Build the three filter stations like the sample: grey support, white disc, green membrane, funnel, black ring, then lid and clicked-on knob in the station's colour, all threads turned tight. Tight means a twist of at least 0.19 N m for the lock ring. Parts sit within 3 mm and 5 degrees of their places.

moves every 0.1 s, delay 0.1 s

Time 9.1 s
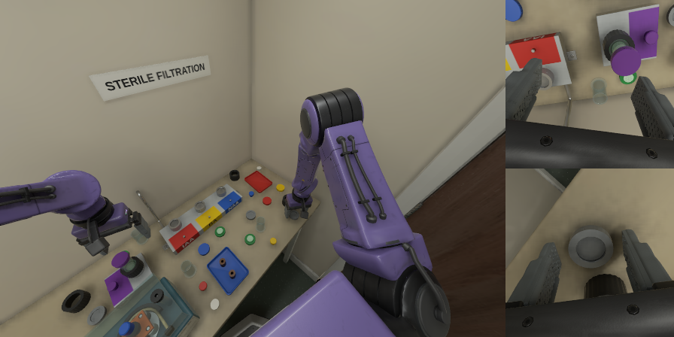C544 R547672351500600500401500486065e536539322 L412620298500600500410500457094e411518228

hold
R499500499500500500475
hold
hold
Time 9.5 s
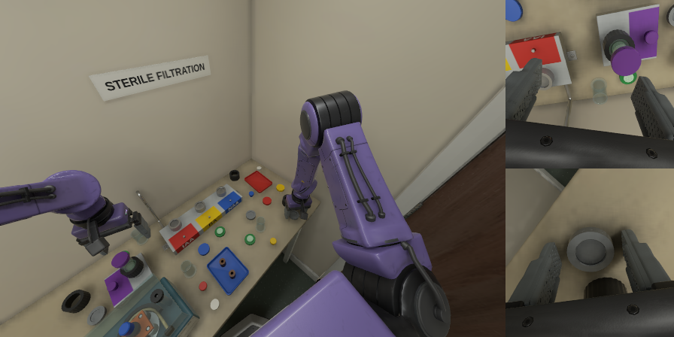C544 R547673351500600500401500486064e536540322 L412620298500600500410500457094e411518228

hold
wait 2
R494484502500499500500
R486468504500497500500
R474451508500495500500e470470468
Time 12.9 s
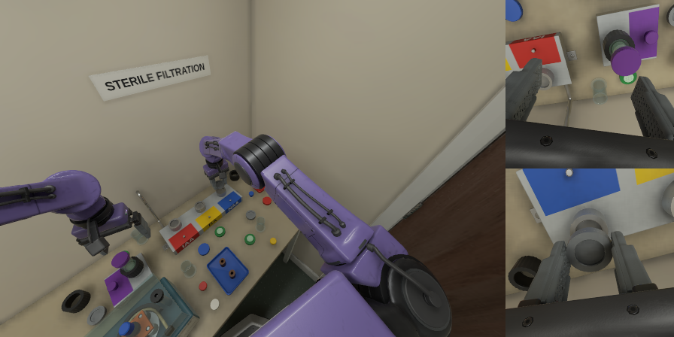C544 R462652377500600500421500438044e503560314 L412620298500600500410500457094e411518228

R500519500
R500513500
R500508500
hold
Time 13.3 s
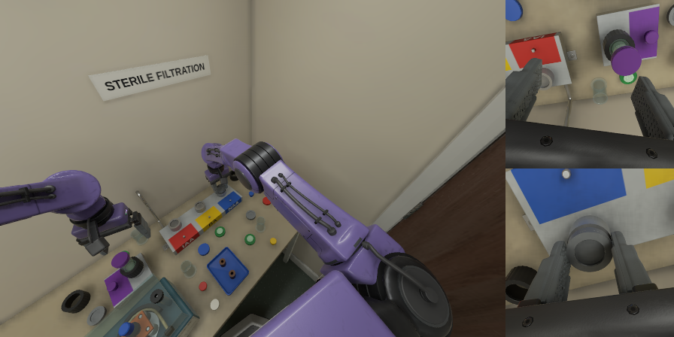C544 R462658377500600500421500438044e503565315 L412620298500600500410500457094e411518228

hold
hold
R500501500500500500513
hold
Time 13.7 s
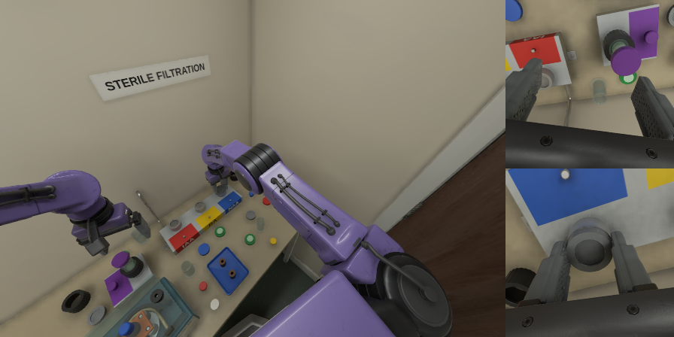C544 R462660378500600501421500438044e503566316 L412620298500600500410500457094e411518228

hold
R500500500
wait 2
R502488497500501500500
R507477493500503500500
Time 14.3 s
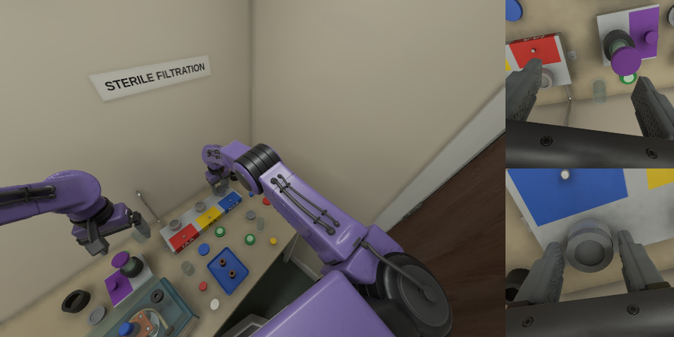C544 R462660378500600501421500438057e503566316 L412620298500600500410500457094e411518228

R520470482500510501500
R536471470501517501491e509435480
R551480463501523501500e514433477
R561489463501525500500
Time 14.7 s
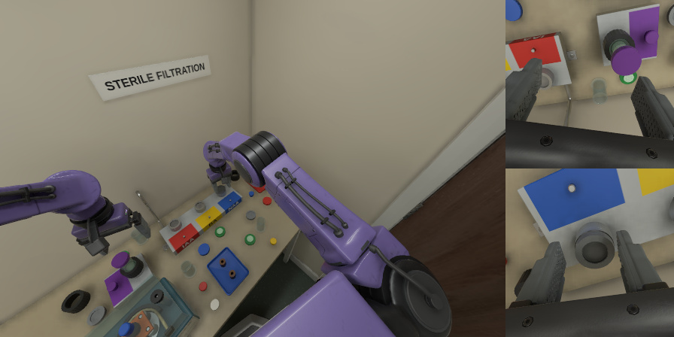C544 R466653374499600501417500445048e504554312 L412620298500600500410500457094e411518228

R569496469501527500500
R573500478501527500500
R575501489501528500500
R576502498501528500500
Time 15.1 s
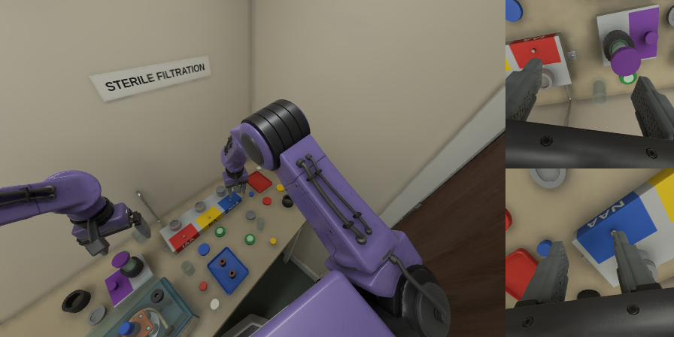C544 R482650365499600503406500466048e509537306 L412620298500600500410500457094e411519229

R575502507502528500500
R575502513502527500500
R574502519502527500500
R574501522502527499500
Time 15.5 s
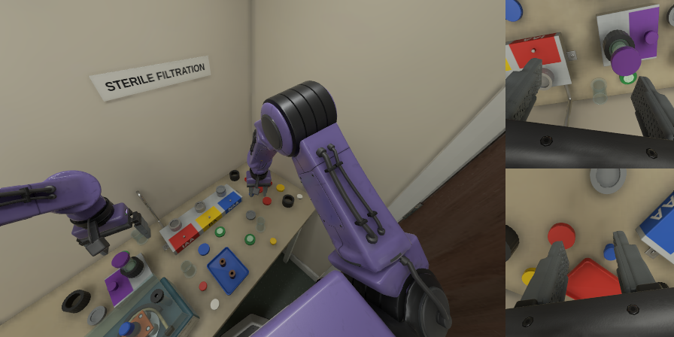C544 R508651364500600505400500498048e517532308 L412620298500600500410500457094e411519228

R573502524502528499500
R573503524502528499500
R572509523502527499500
R571518519502526499500
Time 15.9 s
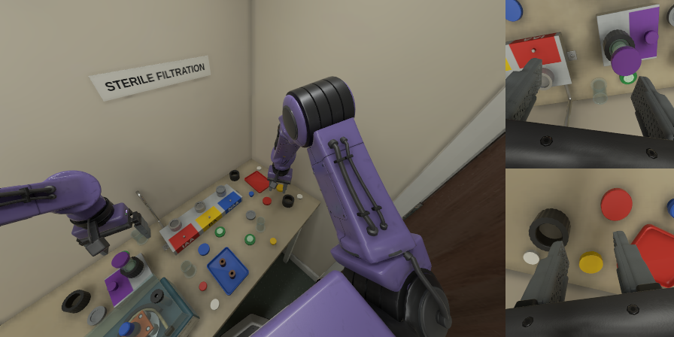C544 R531651371502600507404500527048e526532313 L412620298500600500410500457094e411519228

R566532515501524499500e523528528
R559543511501521499500
R545544506501516499500
R531538503501511499500
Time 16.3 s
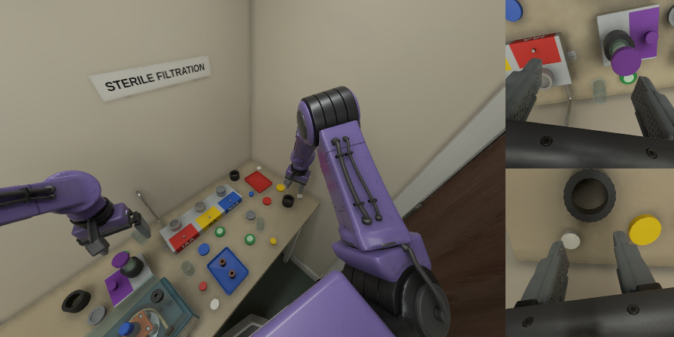C544 R552659377504600507414500552048e534539322 L412620298500600500410500457094e411519228

R516524501
R507512500
hold
hold
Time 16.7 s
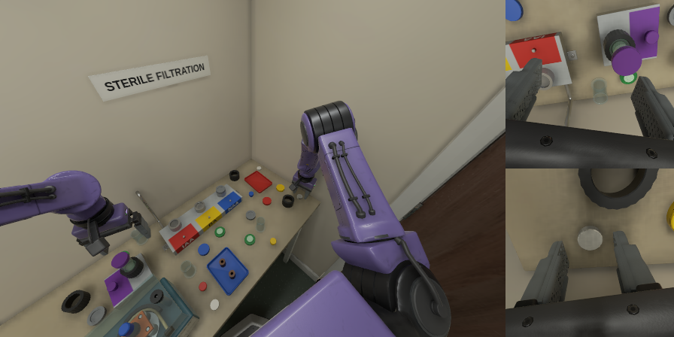C544 R559669377505600507420500560048e538547326 L412620298500600500410500457094e411519228

hold
hold
R500507500
R499512501
R499514501
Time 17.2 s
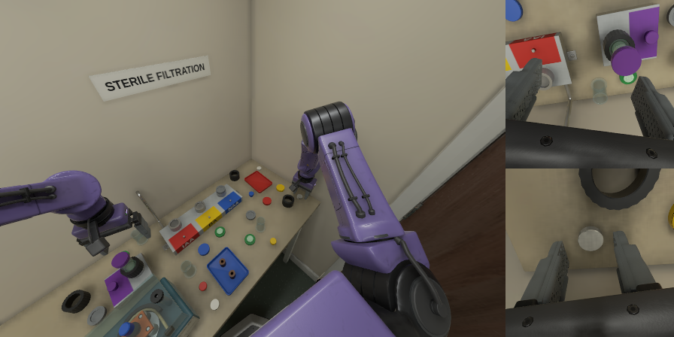C544 R560669377506600508420500560048e538547327 L412620298500600500410500457094e411519228

R500512501
R500508501
hold
hold
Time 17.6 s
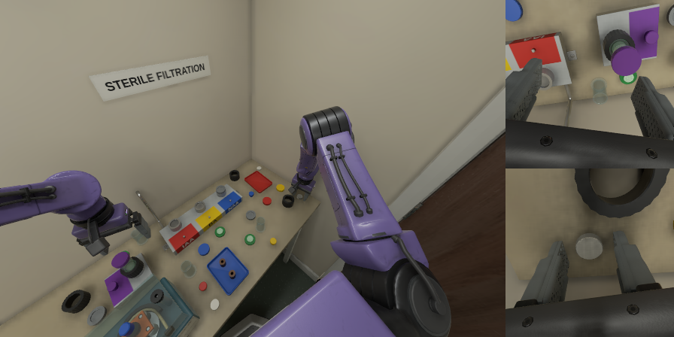C544 R559673378506600508420500560048e539550328 L412620298500600500410500457094e411519228

R500500500500500500474
hold
hold
hold
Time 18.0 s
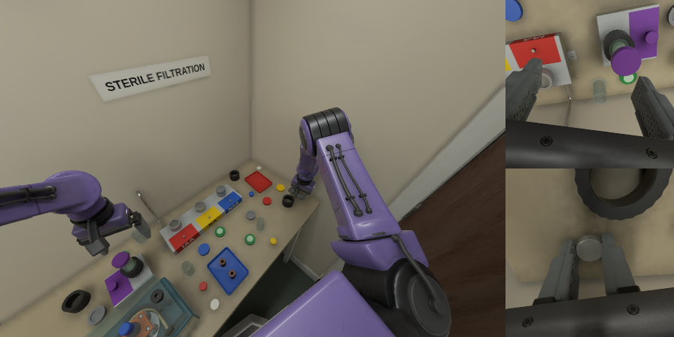C544 R559674378506600508420500560027e539551328 L412620298500600500410500457094e411519228

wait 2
R496488499500499500500
R491476499500497500500
R479459500501493500500
R467449499500490500500
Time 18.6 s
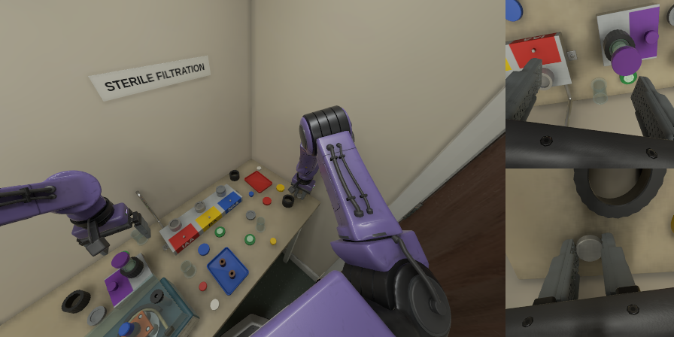C544 R558671378505600508419500559026e538549327 L412620298500600500410500457094e411519228

R453448499500486500500
R443455498500483499500
R433469499500480499500
R427481499500477500500
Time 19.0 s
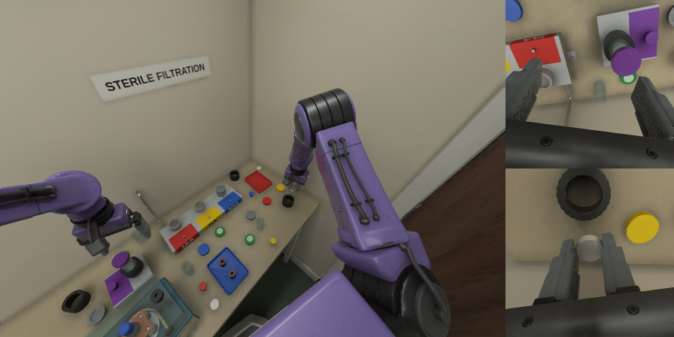C544 R546656378504599509412500548026e531538320 L412620298500600500410500457094e411519228

R423490499499476500500
R421493499499475501500
R421495498500476500500
R420495498500476501500e470509487
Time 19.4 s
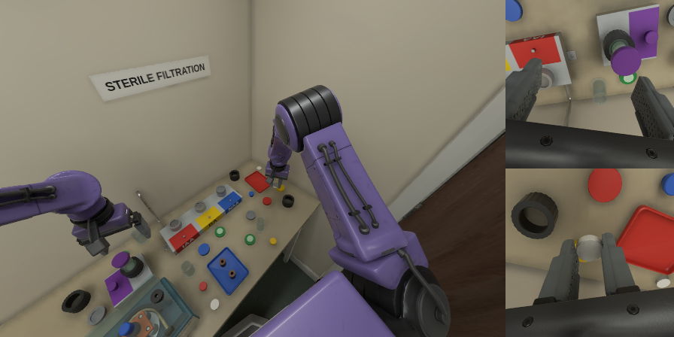C544 R524651378503600510403501525026e521536314 L412620298500600500410500457094e411519228

R420495498500476500500
R420494498500475501500
R420494498500475501500
R421495498500475501500
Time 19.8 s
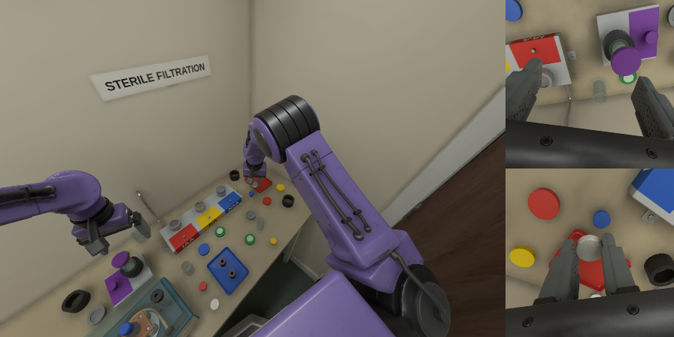C544 R499649377500600510400501500026e512539310 L412620298500600500410500457094e411518228

R420495498500476500500
R423495498500476500500e485524503
R434495498500480500500
R451496499500485501500
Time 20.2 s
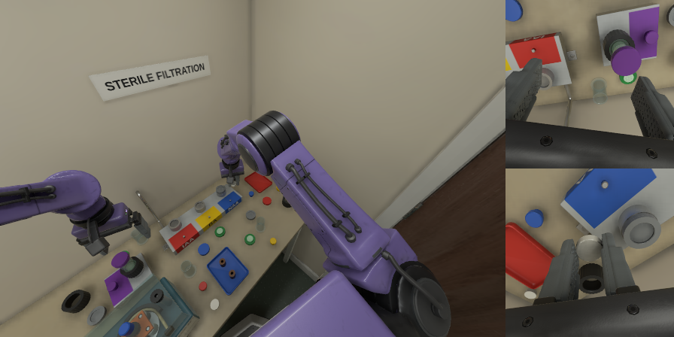C544 R475648377498600509404501473026e506546309 L412620298500600500410500457094e411518228

R471497500500491501500
hold
R495499500
hold
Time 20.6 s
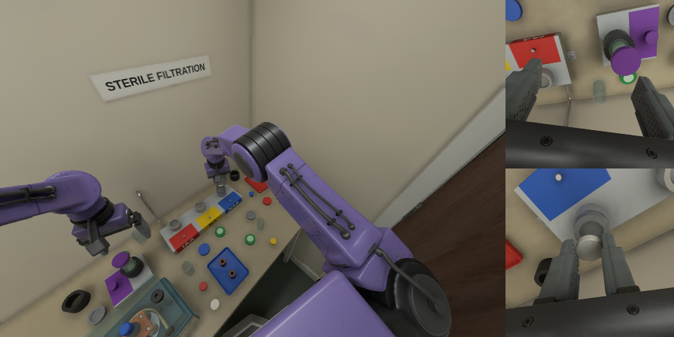C544 R463647377497600509408500461026e504551311 L412620298500600500410500457094e411519228

hold
hold
R500509501
R500518502
R500524502
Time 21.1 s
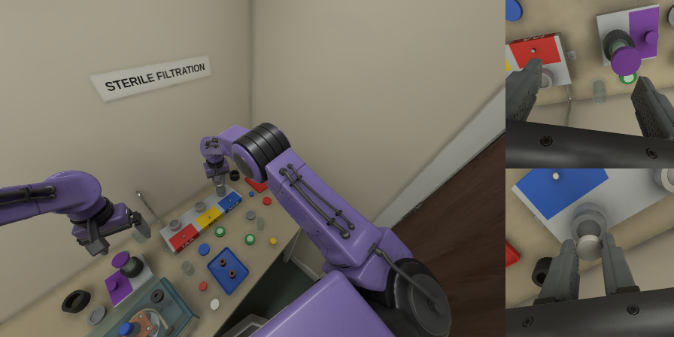C544 R462647377496600509408500460026e504551311 L412620298500600500410500457094e411519228

R500524502
R500520501
R500515500
R500510500
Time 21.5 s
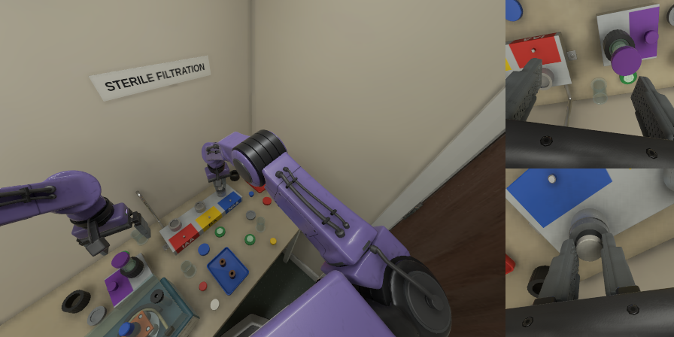C544 R462654377496600509408500460026e503556312 L412620298500600500410500457094e411519228

R500507500
hold
hold
hold
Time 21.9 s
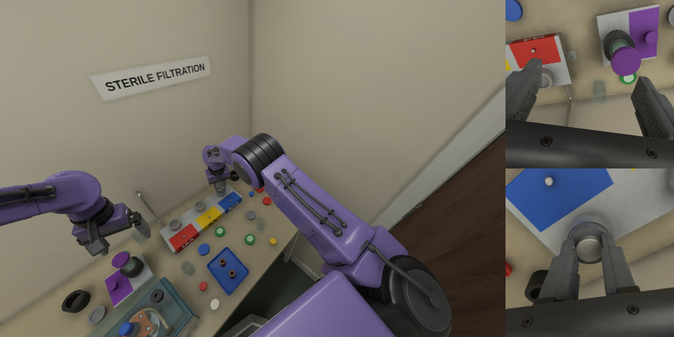C544 R461657378496600509408500461026e503558313 L412620298500600500410500457094e411519228

R500502500500500500514
hold
hold
hold
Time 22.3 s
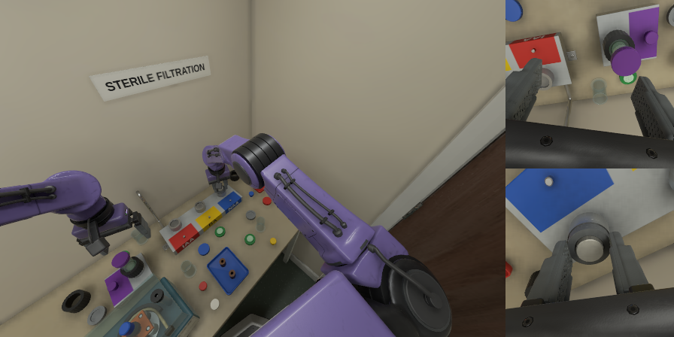C544 R461657378496600509408500461040e503558313 L412620298500600500410500457094e411519228

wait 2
R504492497
R510483492499500500500
R524478482498500499500
R539479471497500499524
R551488461496500498500
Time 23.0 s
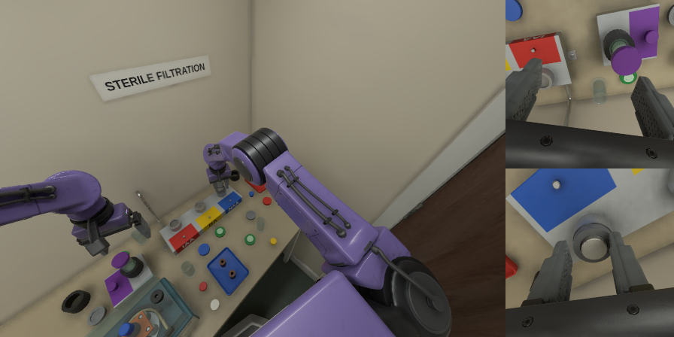C544 R463655376496600509408500461040e504553311 L412620298500600500410500457094e411518228

R557497456496500498500
R558508455496500498500
R557518457496500498500
R552531460496500498500
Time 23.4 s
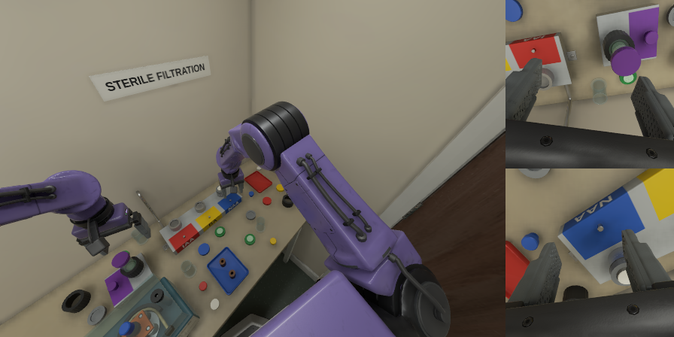C544 R480651364498600505408500461064e509538307 L412620298500600500410500457094e411519228

R546540465496500498500
R535541474
R523535482
R512522491499500499500
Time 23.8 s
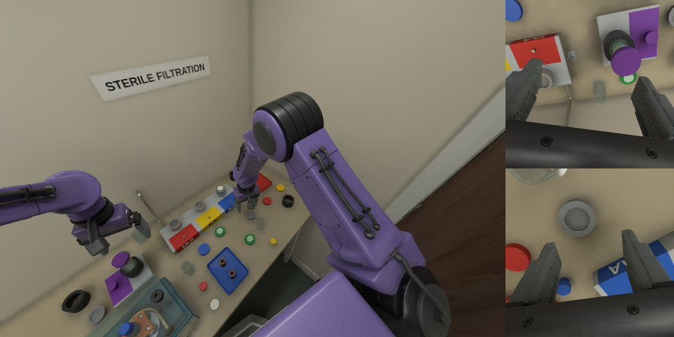C544 R495662352499600501408500461064e513537309 L412620298500600500410500457094e411519228

R506512495
hold
hold
hold
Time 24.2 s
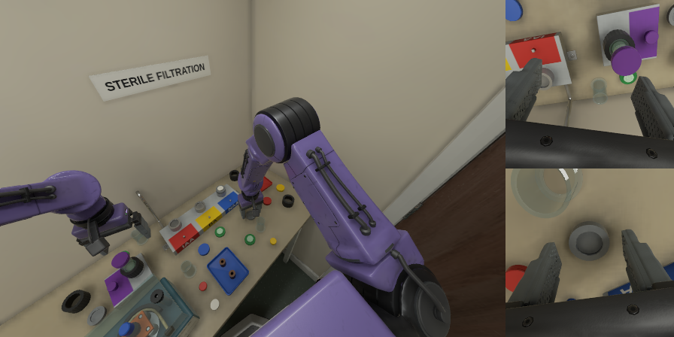C544 R498667350500600500408500461064e514539311 L412620298500600500410500457094e411519228

hold
R500508502
R499515503
R499518503
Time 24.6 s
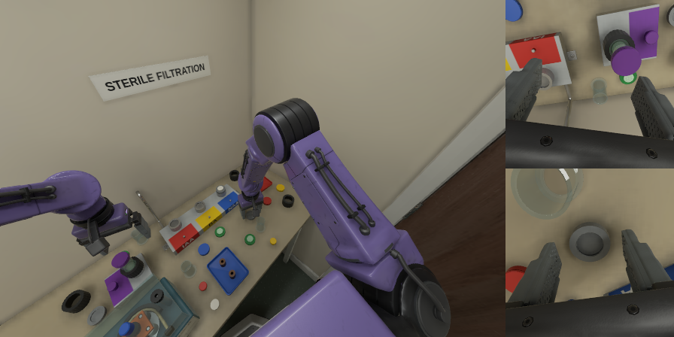C544 R498668350500600500408500461064e513540312 L412620298500600500410500457094e411519228

R500516502
R500510501
hold
hold
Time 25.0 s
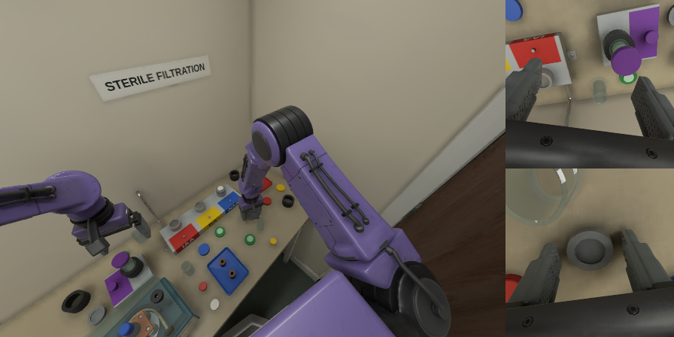C544 R498673351500600500408500461064e513544314 L412620298500600500410500457094e411519228

R500500500500500500475
R500500500
hold
hold
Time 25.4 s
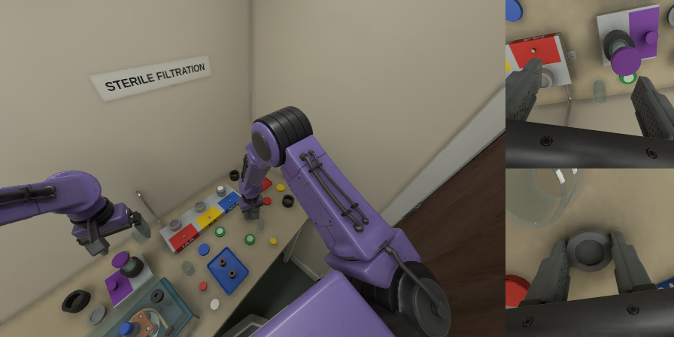C544 R498673351500600500408500461044e513544314 L412620298500600500410500457094e411519228

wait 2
R496490500500499500500
R491478501500497500500
R480461502500495500500
R470450502500492500500
R457448503500489500500
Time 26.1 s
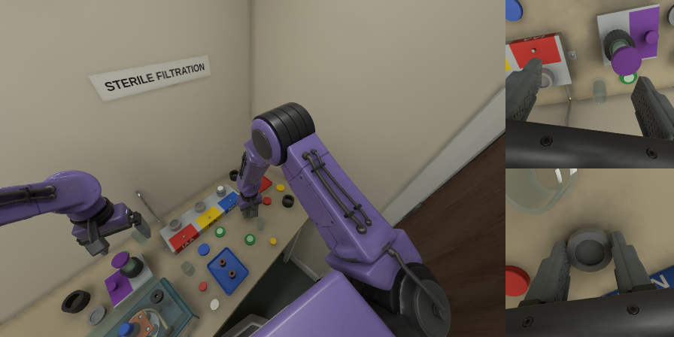C544 R496670351500600500409500459044e512541312 L412620298500600500410500457094e411519228

R448453503500486500500
R438466504500484500500
R432477505500482500500e484511495
R427486505500481500500e485521504
